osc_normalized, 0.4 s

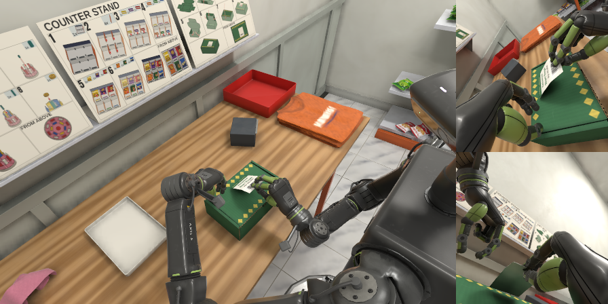R 426 28 148, 95 -2 -30, 30 -10 95, 0, tips 14 39 124, 23 48 125, 6 50 125, -10 42 56, -22 42 51. L 499 132 138, 4 -14 -99, -26 96 -15, 20, tips 15 -29 125, 23 -64 125, 6 -64 125, -10 -41 66, -21 -39 60. Base. Camera 94 445 816, 53 -49 -70, -72 -69 -6

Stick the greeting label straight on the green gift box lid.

[-0.015, -0.010, -0.186, 0.035, -0.033, 0.051, 0.99, 0.000, 0.000, 0.000, 0.000, 0.000, 0.000, 0.000, 0.000, 0.000, 0.000, 0.000, 0.000, 0.000, 0.000, 0.000, 0.003, 0.001, 0.003, 0.000, 0.000, 0.000, 0.58, 0.000, 0.000, 0.000, 0.000, 0.000, 0.000, 0.000, 0.000, 0.000, 0.000, 0.000, 0.000, 0.000, 0.000, 0.000, 0.000, 0.000, 0.000]
